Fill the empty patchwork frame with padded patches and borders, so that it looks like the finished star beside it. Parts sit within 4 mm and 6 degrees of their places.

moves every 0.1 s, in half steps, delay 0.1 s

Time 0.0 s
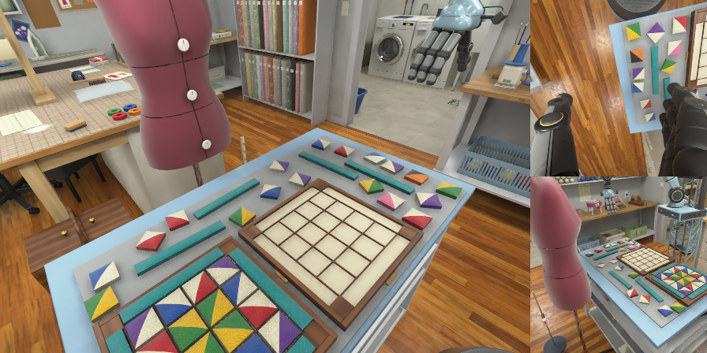C537 R627559449500600500411500455152t500408676i530590678m500590678r470590678e666430358

hold
Ri500503499r500503499
Ri500513494r500513494
Ri500520490r500520490
Ri500528483r500528483
Ri500521485r500521485
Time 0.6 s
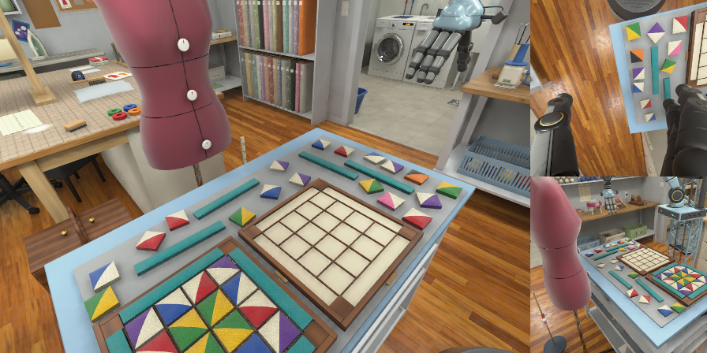C537 R627559449500600500411500455152t500408676i530606671m500590678r470606671e666430358

Ri500511491r500511491
Ri500505496r500505496
hold
Ri500505496r500505496
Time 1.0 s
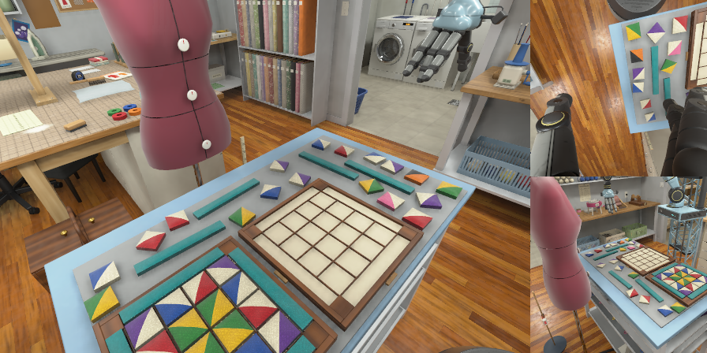C537 R627559449500600500411500455152t500407676i530619662m500590678r470619662e666430358

Ri500505496r500505496 B500500502
B499500507
B499500514
Ri500502498r500502498 B498500521
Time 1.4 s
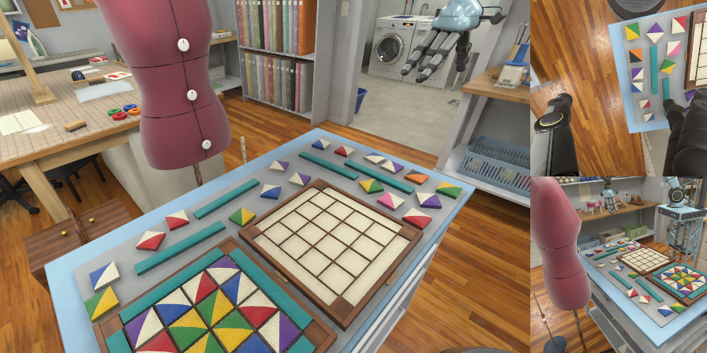C537 R625559448500600500411500454152t500407676i530623659m500590678r470623659e665430358

R498500499 B497500528
R498500499 B496500535
Ri500503497r500503497 B496500542
B495500548
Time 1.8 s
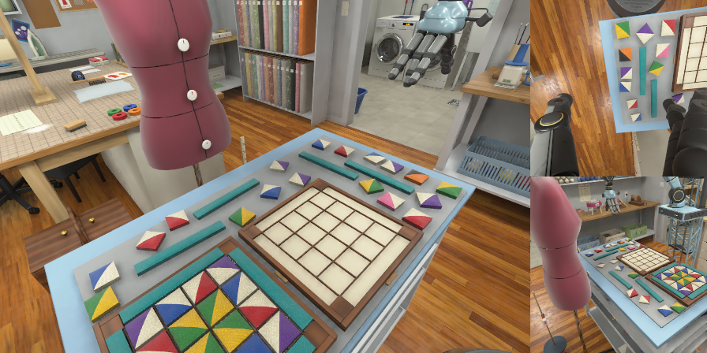C537 R611559442500600500416500446152t500407676i530622659m500590678r470622659e660430356

B495500553
R500498498 B494500558
B494500563
B493500568
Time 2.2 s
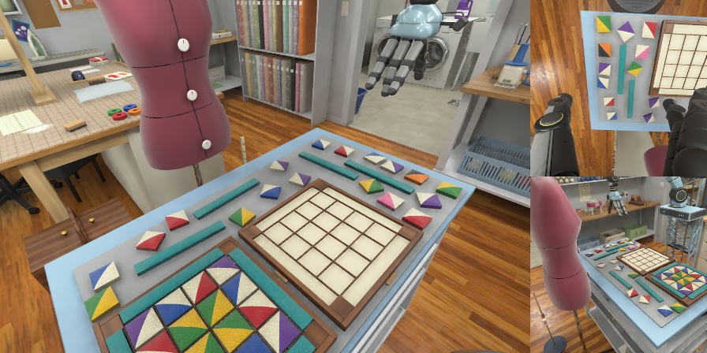C537 R586559428500600500426500433152t500407676i530622659m500590678r470622659e650430350

R500500500 B493500572
B492499575
R500500498 B492499577
R500500498 B492499579
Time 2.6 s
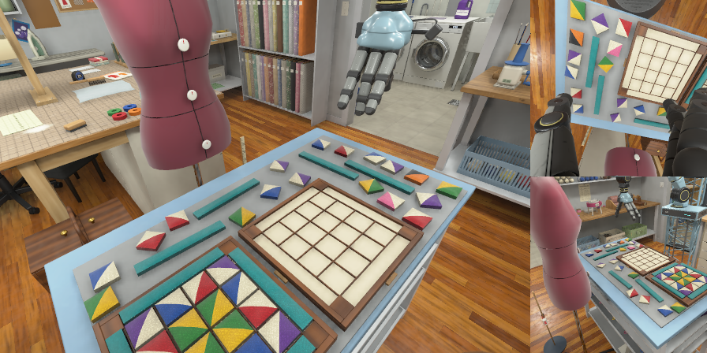C537 R559559403500600500441500419152t500407676i530622659m500590678r470622659e637430341

B492499580
B491499582
B491499582
B492499581
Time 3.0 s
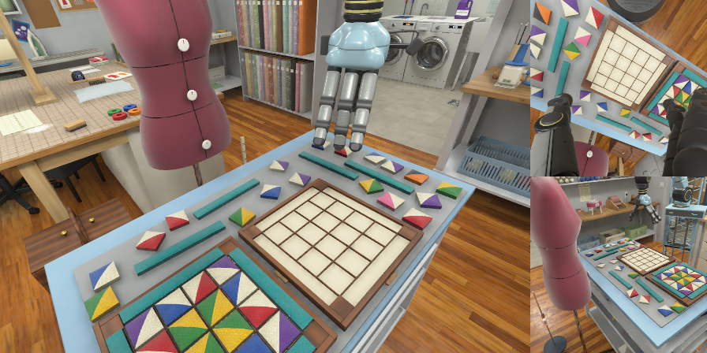C537 R535559368500600500462500407152t500407676i530622659m500590678r470622659e626430328

B492499580
B492499578
B492499576
B493499573
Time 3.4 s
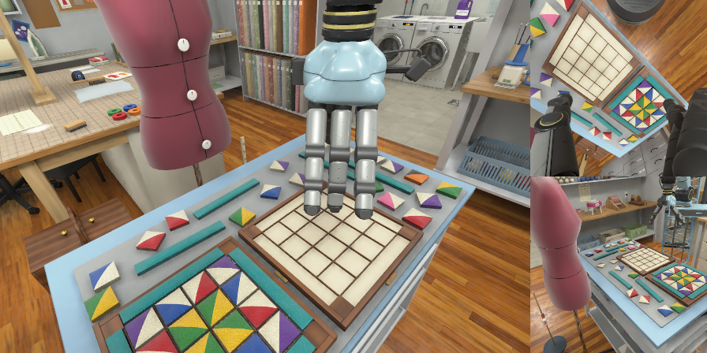C537 R520559330500600500485500401152t500407676i530622659m500590678r470622659e618430312

B493499570
B493499565
B494500561
B495500556
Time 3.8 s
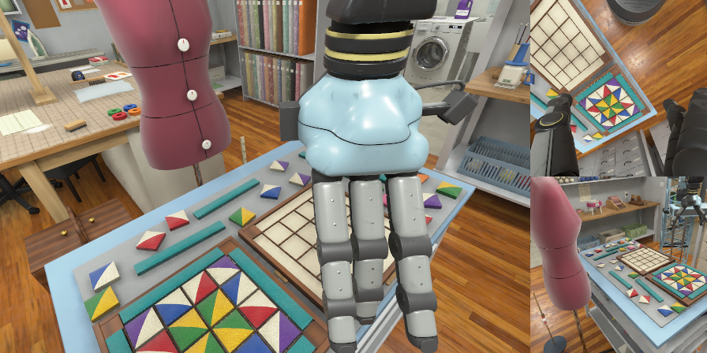C537 R515559295500600500505500400152t500407676i530622659m500590678r470622659e614430297

R499500502 B495500551
B495500545
B496500538
R500500502 B497500532
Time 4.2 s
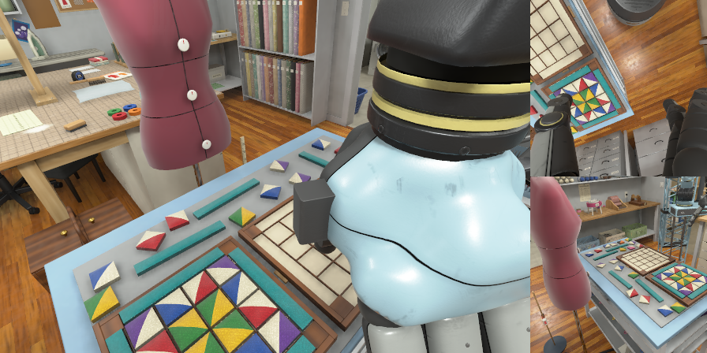C537 R516559271500600500520500402152t500407676i530622659m500590678r470622659e614430285

B498500525
R500500502 B498500519
B499500511
R501500504
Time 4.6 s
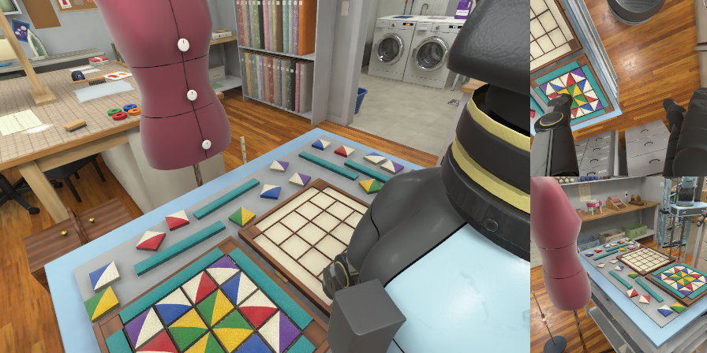C537 R517559259500600500526500404152t500407676i530622659m500590678r470622659e614430280

R499500502 B507500493
B517499479
R496502501 B528499465
B537498455
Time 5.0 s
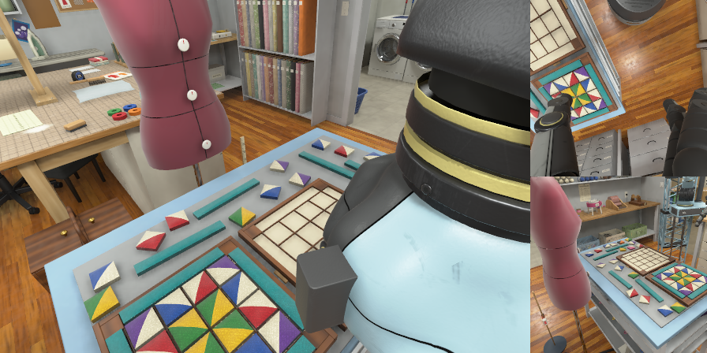C537 R512558265500600500523500403152t500407676i530622659m500590678r470622659e612430280

R500500502 B545498446
R499500504 B551497437
B556496432
B558496429
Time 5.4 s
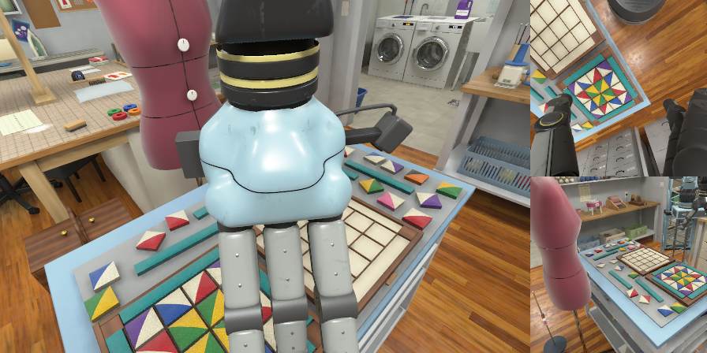C537 R494559292500600500506500400152t500407676i530622659m500590678r470622659e596430289

B557496432
B553497435
B548497441
B542498449
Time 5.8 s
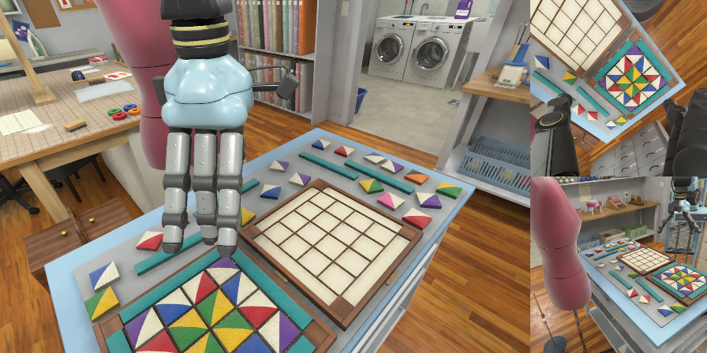C537 R479559327500600500486500401152t500407676i530622659m500590678r470622659e578430305

B533498460
R499498496 B522499473
B511499486
R502498493i500504496r500504496
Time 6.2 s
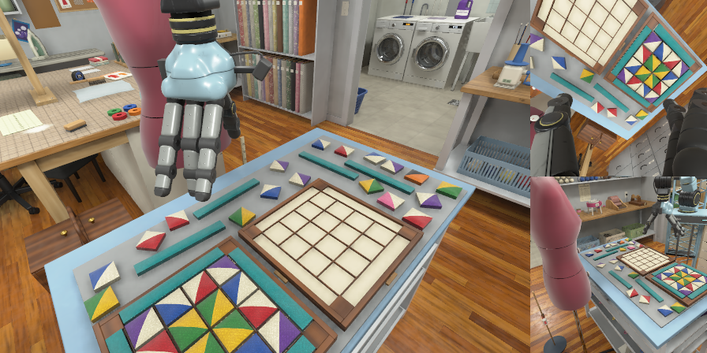C537 R473559347500600500475500403152t500407676i530622659m500590678r470622659e568430316

hold
hold
hold
hold
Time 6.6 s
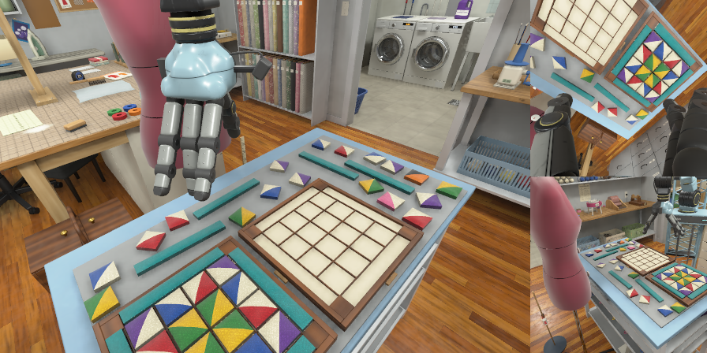C537 R473559347500600500475500403152t500407676i530622659m500590678r470622659e568430316

hold
hold
hold
B500500500
R500494500e500494500
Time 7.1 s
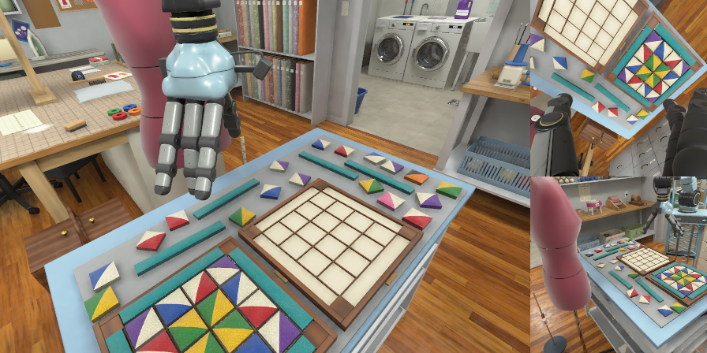C537 R474559347500600500475500403152t500407676i530622659m500590678r470622659e568430316

R500480500e500480500
R500462500e502464500
R500450500e503456497
R500450500e503456497
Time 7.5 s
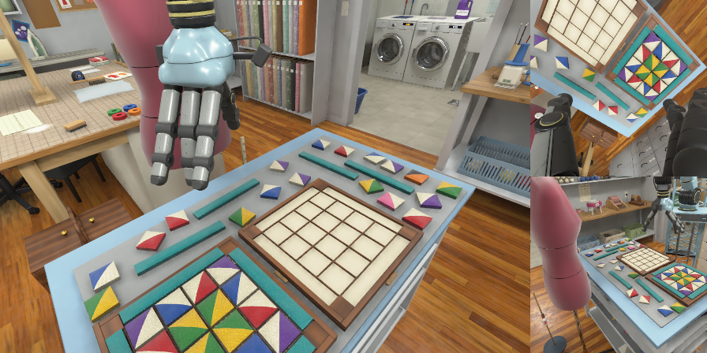C537 R474553347500600500475500403152t500407676i530622659m500590678r470622659e568426316

R500454500e502458500
R500458500e500458500
R500462500e498458500
R500474500e495464503
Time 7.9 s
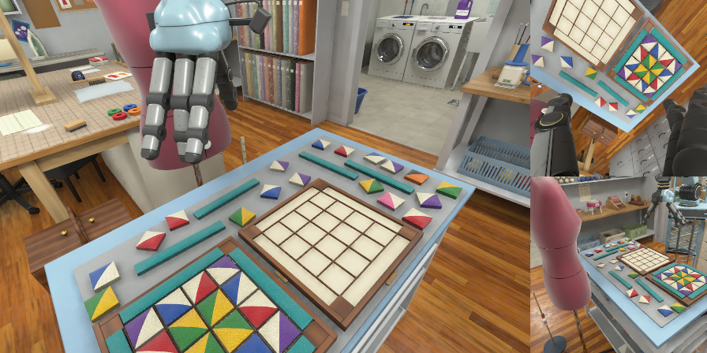C537 R474543347500600500475500403152t500407676i530622659m500590678r470622659e569417316

hold
hold
hold
hold
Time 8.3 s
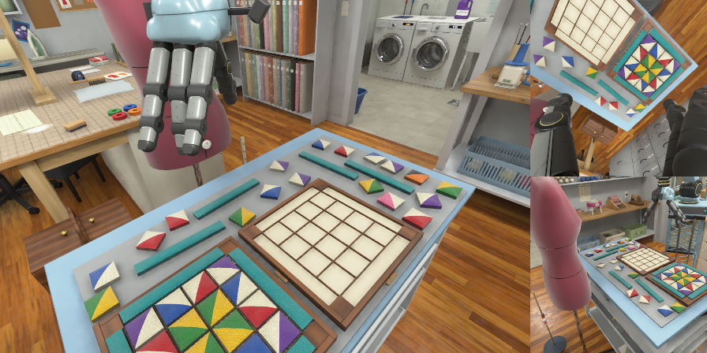C537 R474541347500600500475500403152t500407676i530622659m500590678r470622659e568413316

hold
R489514496500502500500t500502500i500503498m500498500r500503498
R475530491500506500500t500506500m500494500
R460548487500510500500t500509500m500491500
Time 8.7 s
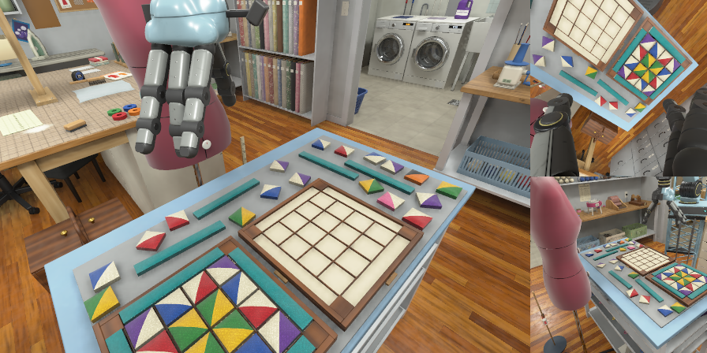C537 R472543346500600500474500403152t500409676i530623658m500589678r470623658e567413316

R449560483500512500500t500510500m500490500
R440574479500514500500t500510499m500490499
R433580479500514500500t500509499m500490499
R431582477500514502500t500507500m500490500
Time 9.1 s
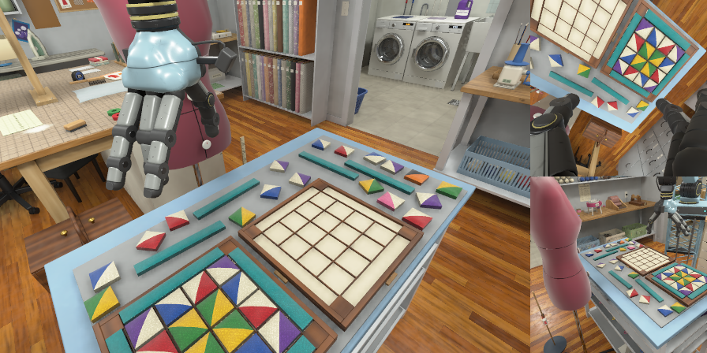C537 R461557343501600500465500406131t500421676i530625657m500575678r470625657e555421319

R433582477500514502500t500506500m500490500
R433582477500514502500t500507500m500489500
R431584477500514502500t500507500m500489500
R431584479502514501500t500508500m500489500
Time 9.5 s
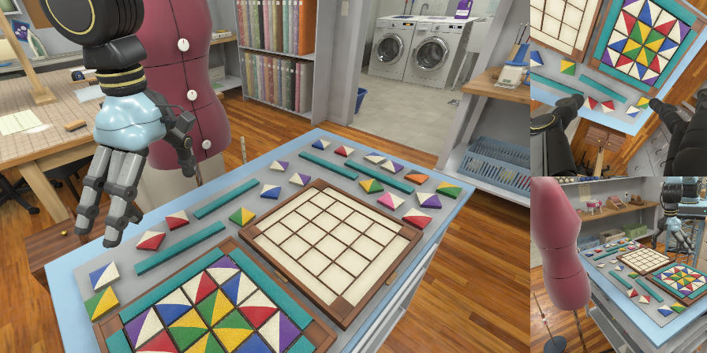C537 R446574338501600499455500411110t500429676i530625657m500562678r470625657e538434321

R433582479502514501500t500508499m500489500
R433582477500514502500t500509500m500488500
R433582477500514502500t500509500m500495500
R431582479500514502500t500509500m500495500
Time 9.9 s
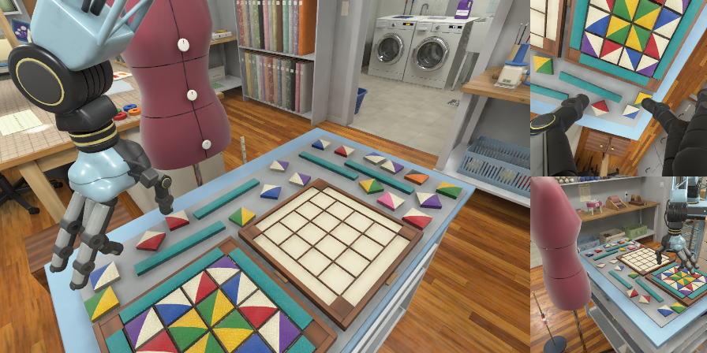C537 R432592334501600500446500416088t500438676i530625657m500549678r470625657e523450319

R431582477500514502500t500509500m500497500
R433582479501514504500t500509500m500497500
R433582479501514504500t500509500
R433574479500514502500t500505500i500498502m500489499r500498502
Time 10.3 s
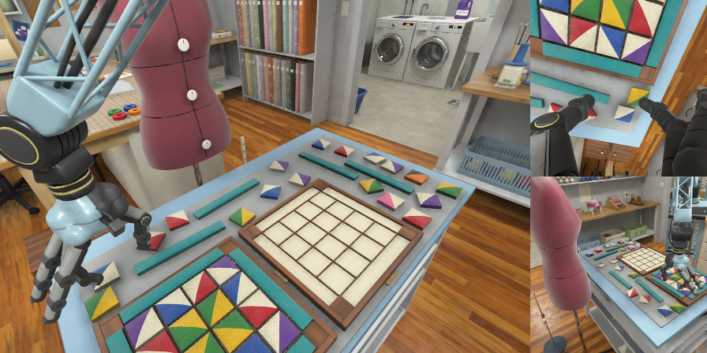C537 R417610330501600500437500422075t500448676i530625657m500546678r470625657e510470315

R436564480500516502500t500500499i500501500m500499500r500501500
R444550482500514502500t500502500
R456538486501512504500
R469524489501508504500i500499500
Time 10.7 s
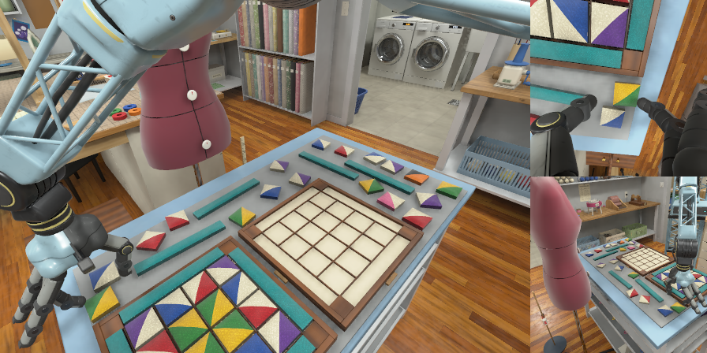C537 R405623326501600500429501429069t500451676i530625657m500543678r470625657e501490311

R482514494500506502500
R491506498i500502498
R496502501
hold
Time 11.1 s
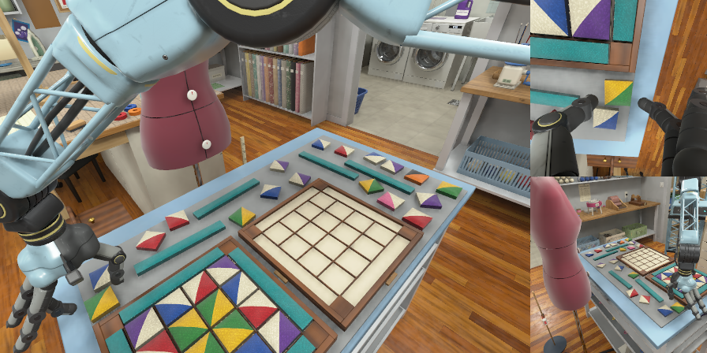C537 R401626325500600500426500432068t500453676i530621660m500544678r470624658e499497309

R500500500
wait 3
R500502500
R502506500
R503510497
